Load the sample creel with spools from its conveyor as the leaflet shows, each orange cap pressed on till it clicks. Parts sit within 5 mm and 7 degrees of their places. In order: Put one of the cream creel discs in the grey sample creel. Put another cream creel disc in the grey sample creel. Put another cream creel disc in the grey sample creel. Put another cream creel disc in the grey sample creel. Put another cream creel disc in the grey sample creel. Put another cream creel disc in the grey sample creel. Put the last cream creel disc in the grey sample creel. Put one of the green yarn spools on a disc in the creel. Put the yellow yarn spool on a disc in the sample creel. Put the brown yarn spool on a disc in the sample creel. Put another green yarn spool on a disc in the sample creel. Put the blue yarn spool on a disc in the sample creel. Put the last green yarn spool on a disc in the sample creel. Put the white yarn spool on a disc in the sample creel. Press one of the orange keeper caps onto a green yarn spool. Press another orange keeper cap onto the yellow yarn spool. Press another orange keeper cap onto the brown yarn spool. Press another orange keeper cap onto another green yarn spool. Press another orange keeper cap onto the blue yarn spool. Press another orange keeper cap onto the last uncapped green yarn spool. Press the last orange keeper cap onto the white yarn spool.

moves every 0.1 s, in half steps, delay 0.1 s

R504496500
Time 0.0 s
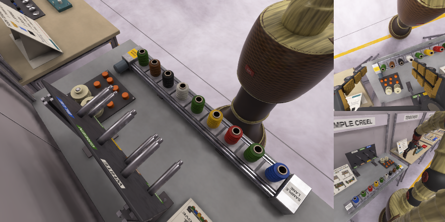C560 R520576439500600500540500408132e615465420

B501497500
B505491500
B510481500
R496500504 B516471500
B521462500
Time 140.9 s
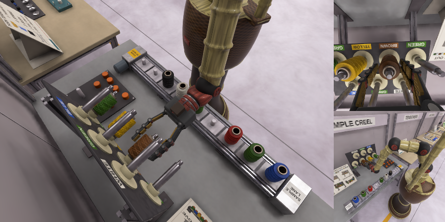C560 R485637299426520436566500425071e546527387

R559480555
R577474567
R581478563502496494506
R576488543506486484500
R568498521510480476500
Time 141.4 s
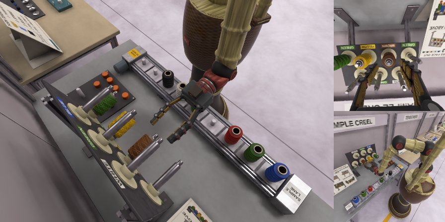C560 R501633312428523434567499426071e555519392

R564506509512478470500
R566510501514478468500
R568510499514478468500
R568510497514478468500
R568510497516478468500
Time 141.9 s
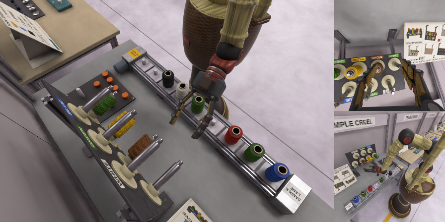C560 R518636313450546427579488439077e557507401

R566512495518480466500
R566512493518482466500
R566512495520484466500
R568512493522486466500
R570512493524490468500
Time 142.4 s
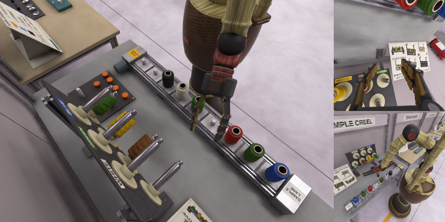C560 R534640311478568430582474448077e557499407

R574516493528494472500
R576518493530498476500
R582518491534502478500
R584520489536506482500
R586520489538508486500
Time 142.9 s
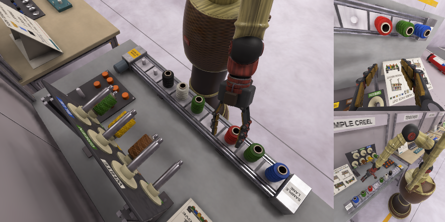C560 R553645309496587450576471442077e560499404

R588522491538508490500
R588522491538508490500
R584524491538510492500
R582526491538510494500
R574526493534510496500
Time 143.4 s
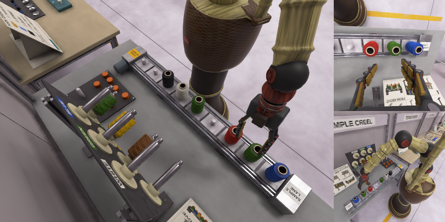C560 R574652305500598482569487429077e570506392

R560524495528508498500
R538516498518506500500
R518504502508502500500
hold
hold
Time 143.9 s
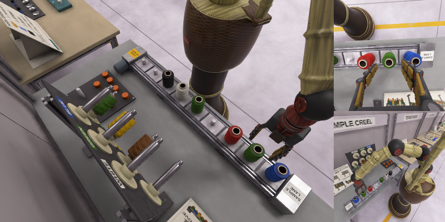C560 R585657304499600500566501424077e577516382

hold
hold
hold
R502498500
R502498500
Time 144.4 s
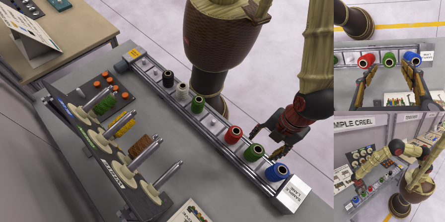C560 R585657304500600500566500425077e577516382

hold
hold
hold
R500516504
R500536504
R500548506
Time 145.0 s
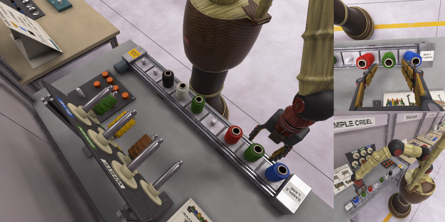C560 R585659304500600500566500425077e577517382

R502546502
R502544504
R500546506
R500540504
R500536504
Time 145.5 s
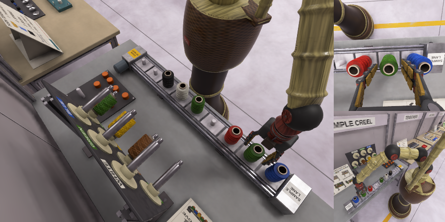C560 R585672304500600500566500425077e577525378

R502520502
hold
hold
R500494504498500500464
hold
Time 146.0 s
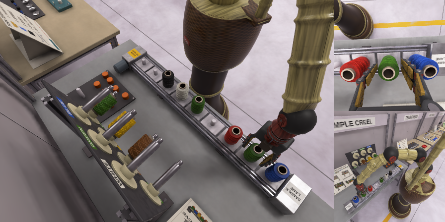C560 R585676304500600500566500425077e577529376

R500496502500500500500
hold
Re500504486
hold
hold
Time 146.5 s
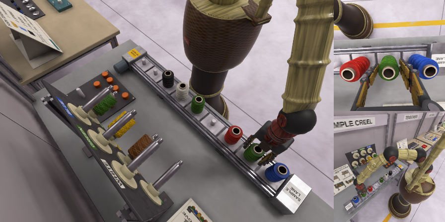C560 R585676304500600500566500425060e577529376

hold
R502496504
hold
R502492504
R502468504
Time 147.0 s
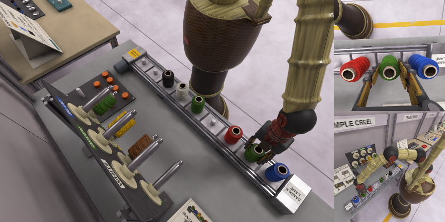C560 R585676304500600500566500425054e577529375

R500440502
R500424502
R502432504
R502458504
hold
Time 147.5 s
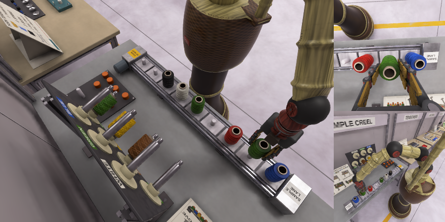C560 R585663304500600499566500425054e577520380

R500498502
hold
hold
hold
hold
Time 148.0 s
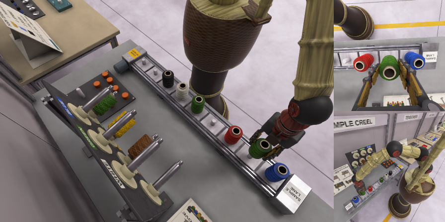C560 R585663304500600500566500425054e577519380

R500494506
R500494506
R500494506
hold
hold
hold
